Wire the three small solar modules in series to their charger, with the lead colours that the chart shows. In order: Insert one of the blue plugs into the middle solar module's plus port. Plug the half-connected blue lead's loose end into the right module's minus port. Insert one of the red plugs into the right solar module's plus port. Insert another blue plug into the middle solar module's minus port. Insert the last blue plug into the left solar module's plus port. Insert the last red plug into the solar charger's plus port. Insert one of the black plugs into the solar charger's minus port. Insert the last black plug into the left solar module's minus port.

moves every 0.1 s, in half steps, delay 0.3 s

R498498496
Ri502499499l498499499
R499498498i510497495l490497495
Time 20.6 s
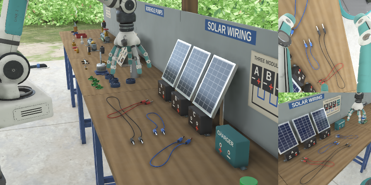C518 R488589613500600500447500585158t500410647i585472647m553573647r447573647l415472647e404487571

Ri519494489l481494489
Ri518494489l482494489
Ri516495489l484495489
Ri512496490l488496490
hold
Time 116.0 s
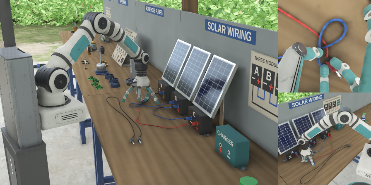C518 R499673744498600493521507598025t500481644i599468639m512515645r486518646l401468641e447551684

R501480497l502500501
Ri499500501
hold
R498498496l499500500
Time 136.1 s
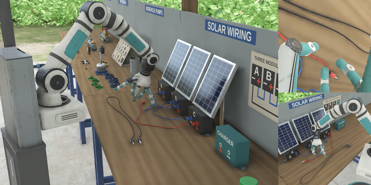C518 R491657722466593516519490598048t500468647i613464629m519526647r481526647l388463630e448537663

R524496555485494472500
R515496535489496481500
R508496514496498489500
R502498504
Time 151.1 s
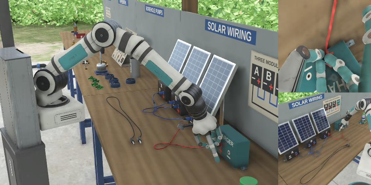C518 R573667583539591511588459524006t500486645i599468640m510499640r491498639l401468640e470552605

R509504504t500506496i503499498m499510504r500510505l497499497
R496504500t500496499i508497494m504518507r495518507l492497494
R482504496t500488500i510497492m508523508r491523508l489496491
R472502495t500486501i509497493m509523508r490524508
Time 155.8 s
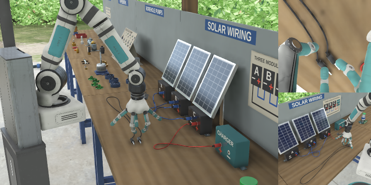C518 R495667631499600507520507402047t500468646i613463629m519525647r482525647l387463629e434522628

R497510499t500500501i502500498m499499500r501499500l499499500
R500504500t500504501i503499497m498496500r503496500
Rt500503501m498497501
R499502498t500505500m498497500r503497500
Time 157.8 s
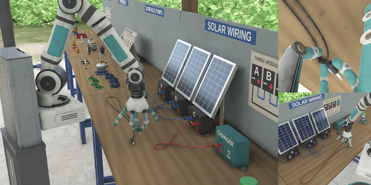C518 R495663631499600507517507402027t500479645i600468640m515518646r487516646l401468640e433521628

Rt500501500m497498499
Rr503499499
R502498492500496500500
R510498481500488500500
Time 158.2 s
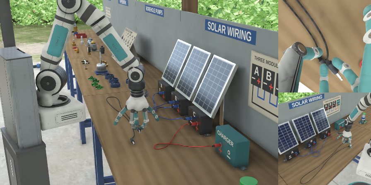C518 R495662631499600507517507402026t500480645i599468640m515518646r487516646l402468640e431521628

R521500463498474501500
R534500445497458499500
R545498428497446499500
R552498417497440499500
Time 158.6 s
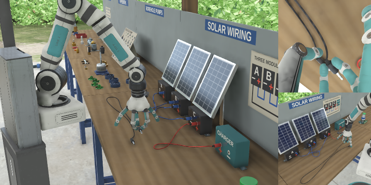C518 R497662628498600507524507403025t500481645i597468641m514517646r487516645l403468640e432521628

R554498411497436499500
R555498408498434496500
R555496406498432496500
R556498407496434497500
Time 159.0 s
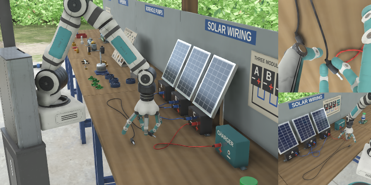C518 R507662613497600504560505420025t500481645i597468641m514517646r487516645l403468640e439524623

R558498406497434495500
R560498406498434496500
R561496407498436496500
R560498410498436496500
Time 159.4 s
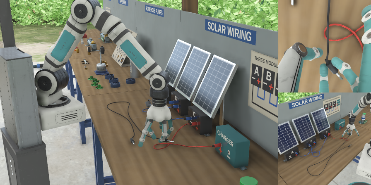C518 R517662595497600502588504452025t500481645i597468641m514517646r487516645l403468640e448530615

R560500419498442496500
R561504432500450496500
R561510448500460496500
R559514466499470498500
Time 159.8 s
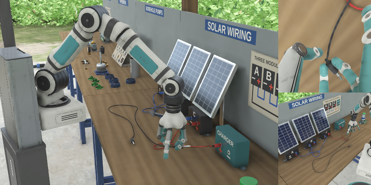C518 R531662575499600500600501498025t500481645i597468641m514517646r487515645l403468640e456538607

R550514479499480498500
R542512489499488498500
R527506494499494498500
hold
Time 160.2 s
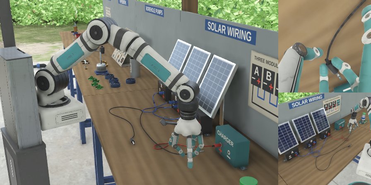C518 R546665563500600501595500530025t500481645i597468641m514517646r487515645l403468640e465549600

hold
R496498502
hold
R498498501
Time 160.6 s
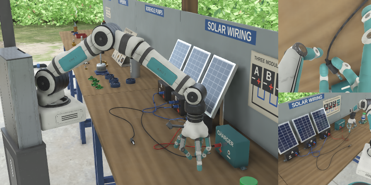C518 R551667562501600500594499534025t500481645i597468641m514517646r487515645l403468640e469555599

hold
R496496502
hold
hold
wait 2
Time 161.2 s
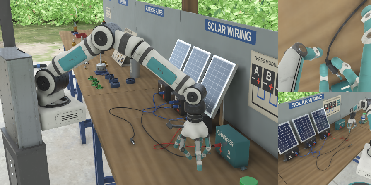C518 R551667562501600500594499534025t500481645i597468641m514517646r487515645l403468640e469554599

hold
R500496500
R509498500500502500500
R522498499
R541500500500504500500
R554500502498506501500
R554500507
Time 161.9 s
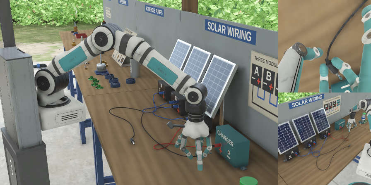C518 R552666562501600500594499533025t500481645i597468641m514517646r487515645l403468640e469555599

R546498509
R534496509
R524496507
R517496506
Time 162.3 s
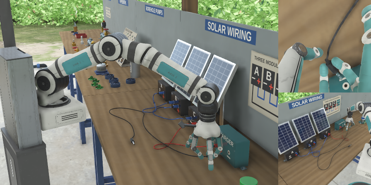C518 R563667562500600500595501531025t500481645i597468641m514517646r487515645l403468640e475564599

R515498506501502497500
R509496504503506489500
R501494502506508478500
R496496500509506470500
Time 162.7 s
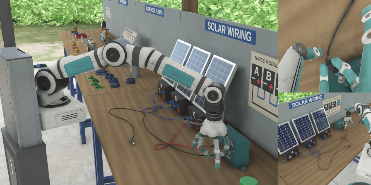C518 R569667564500600500595500531025t500481645i597468641m514517646r487515645l403468640e479570599

R494498501509502470500
R496498500505500479500
hold
hold
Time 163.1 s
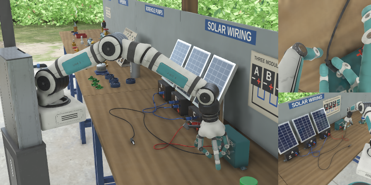C518 R570667565516599504595484526025t500481645i597468641m514517646r487515645l403468640e475564599

hold
hold
R498498501t500503498m496497498r504497498
R501498502502500499500t500507496i498501501m493494496r506494496l502501501
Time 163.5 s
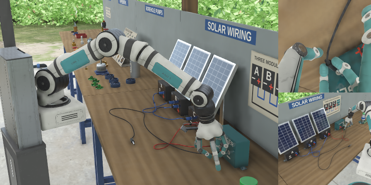C518 R570667564522597505594477526025t500481645i597468641m514517646r487515645l403468640e473560598

R506498503501500497500t500508496i496502502r507493496l504502503
R509496504500500496500i495502503m493494496l505502503
R510494506t500503499i495502503r507496497l505502503
R509494504503500496500i496501502m493497497l505501502
R511498503i497501502r507498498
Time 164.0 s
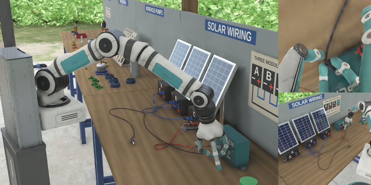C518 R571667565523597506594477526017t500487642i596469642m514513644r487512644l404469641e473561598

R510502501501500497500t500503499i498501501m493499498l502501501
R509502504
Rt500505498i499500500
R505496504i499500500m492499498r507499498
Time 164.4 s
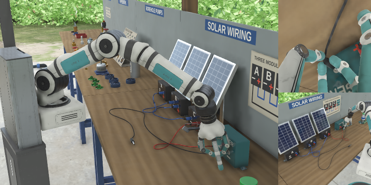C518 R573667565524597507593475526013t500487642i591470644m514509643r488508643l410471644e474562598

R501494502r508499498
hold
Rl501500500
Rt500505497m492498497
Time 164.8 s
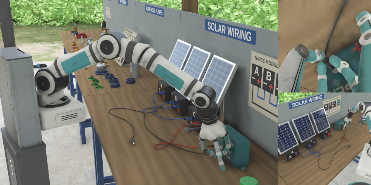C518 R574667566525597507593474526013t500487642i589471645m513509643r488507643l410471645e474563598

Rr508498497
R499496503501500497500t500508496i501500500m490496496r510496496l499499500
R498496501501500490500t500515490i502499499m486490491r514491490l498499499
R497498499503502485500t500517489i501500500m485489490r515489489l499500500
R496498500506500481500t500517489m485489489
R496498500504500482500i499500500
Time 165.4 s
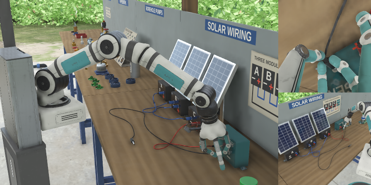C518 R574667566525597507593474526012t500487642i589471645m513509644r488507644l411471645e474562598

R500498500504500486500l501500501
R505496502503500489500m489493493r510495494
R511496503t500512492m489494494r509496495
R519496506m488494493r510496494
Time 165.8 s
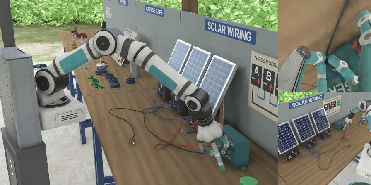C518 R574667565536593510589463525000t500493640i590471645m510504641r493501640l410471645e471558597

R523496508t500512492r509497495
R525496509t500509495i502500500m490498496r508500498l499500499
R524496507t500506497i504499499m493501498r506502500l497499498
R523496508t500502499i506498497m495504500r504505502l494498497
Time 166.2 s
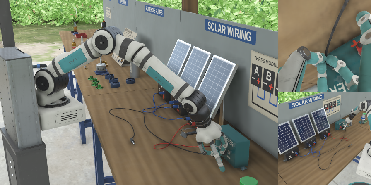C518 R574667566540591511588459524001t500492641i589471645m510503641r493500639l411471645e471558596

R520494507t500499501i507498496m496507502r502507503l492497496
R523494508t500498502i509497495m497509504r501509504l491497495
R524498510i509497494l491497494
R524502510i507498495l493498495
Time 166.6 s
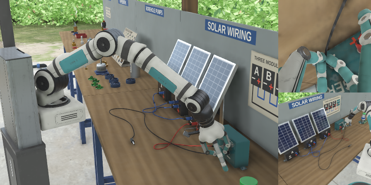C518 R577667566540591511588459524002t500491642i593470644m510501641r492500640l408470644e472560597

Ri505499496l494498496
hold
Ri503499498l498499498
hold
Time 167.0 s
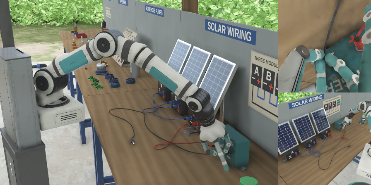C518 R578666566539591511588459524006t500486645i600467639m511499640r491499640l399467639e472561597

Ri502499499m499510505r500509505l498500498
R510506506t500499500i503499498m501512506r498512506l496499497
R499508503t500492501i505499496m505518506r494518506l494498496
R486508499t500487501i506498495m507521506r491521506l494498495
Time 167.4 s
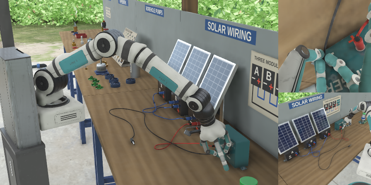C518 R578666566539591511588459524007t500486645i605465635m511499640r491499640l395466636e473561597

R476506497501500497500t500486502i504499496m507522506r492520505
R472500495i504499496m503514502r495515502
R477492496t500497501m501506501r499508501l497499497
R479490495m499502500r501502500
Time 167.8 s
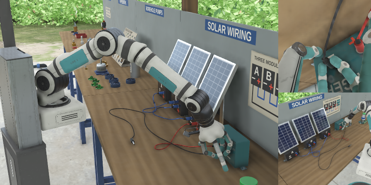C518 R577667567540591511588458524021t500479646i609464633m514511644r486511644l389464631e472559597

R477484495499502503500t500499500m500501500r501500500
R467474493497504511500t500499500
R451466495496510518500t500498500m501501500r500501500
R434460504496518525500m501501500r499501500
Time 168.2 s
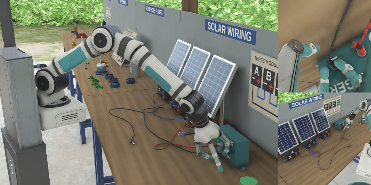C518 R572667565541591511587458524042t500471647i613463629m517523647r482524647l389464631e469556597

R418458517494526531500m501501500
R412464535495534528500t500498500m501502500r499502500
R410474552498540522500m501501500r499501500
R412486564500544516500
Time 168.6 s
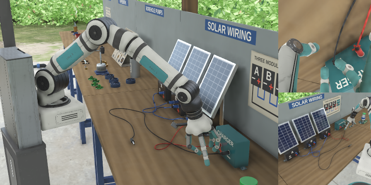C518 R562661564531595506593469518044t500470647i613463629m517524647r482524646l388464630e464549599

R416492571502546512500
R420496574503548510500
R420498574503548510500
R420498574503546510500
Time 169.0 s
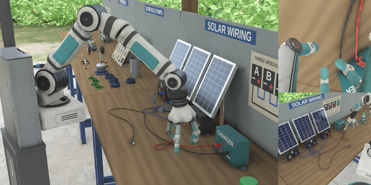C518 R542655576515599498598485487047t500468647i613463629m518526647r481526647l388464630e455537607

R420498574505546509500
R422498575507548508500
R422498575507548508500
R421496573507548508500
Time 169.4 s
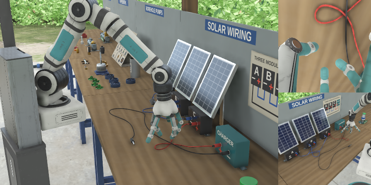C518 R527655589508600496590491458048t500468647i613463629m518526647r481526647l388464630e446529616

R421496573507548508500
R421498573508550507500
R422498570509550504500
R428498565509546504500
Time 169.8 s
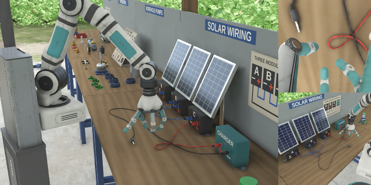C518 R508655607501600498567498426048t500468647i613463629m519526647r481526647l388464630e436523622

R437498555506538503500
R454500541506528503500
R470500528505520502500
R486500512
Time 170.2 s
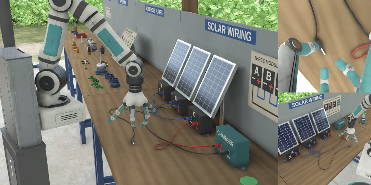C518 R492655622498600504538504407048t500468647i613463629m519526647r481526647l388464630e424519627

R495498503
hold
hold
hold
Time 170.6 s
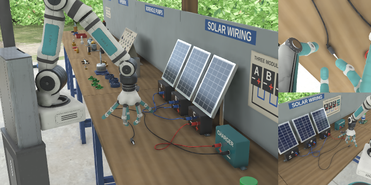C518 R486655627498600506526506404048t500468647i613463629m519526647r481526647l388464630e418518628

hold
R501500497
hold
R502500499
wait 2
R499500498
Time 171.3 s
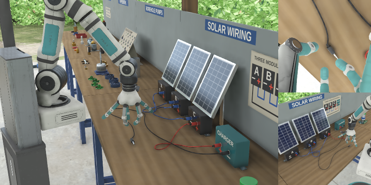C518 R487655627498600506526507404048t500468647i613463629m519526647r481526647l388464630e418518628

R499506498
R498518501500502500500
R499534503
R499552503
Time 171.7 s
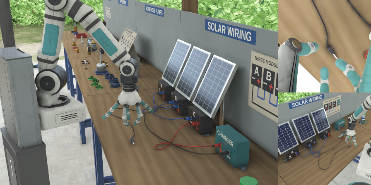C518 R487655627498600506526507404048t500468647i613463629m519526647r481526647l388464630e419518628

R499562503500502500500t500503499i499500501m499499499r501499499l499500499
R499566503t500506498i497501503m497496499r503497499l501500500
R498556501t500504500i500500501m498498500r502498500l499500499
R497540499t500501500m500499500r501499500
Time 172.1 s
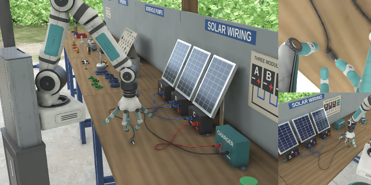C518 R487664628498600506525507403047t500468647i613463629m518526647r481525647l388464630e425519628

R499522498502500499500t500504499i497501502m498497499r502497499l499500499
R499510498t500501500i500500499m499499500r501499500l497499497
R500504500t500504501m498497501r502497501
R498502501
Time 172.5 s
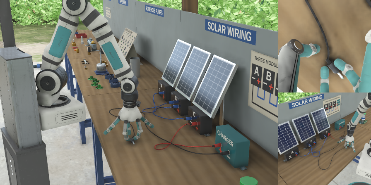C518 R487674628498600506525507403041t500472646i612464630m517523646r483524646l390464632e437523627

R498504501t500504501m498497501r502498501
Rt500503500m497496500r503497500
Rt500503499i504499496m499499500r501499500
Rt500505497i502499498m498497498r503497498l499499499
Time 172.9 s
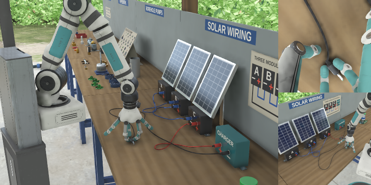C518 R487675628498600507525507403034t500476647i608465633m515521646r485521646l391465632e438524627

Rt500507496i499500501m496495497r504495497l502501502
Rt500504498i494502505m498497498r503497498l507502505
R497500499t500499500i496501503m499500500r501500500l506502505
R497496499l504501503
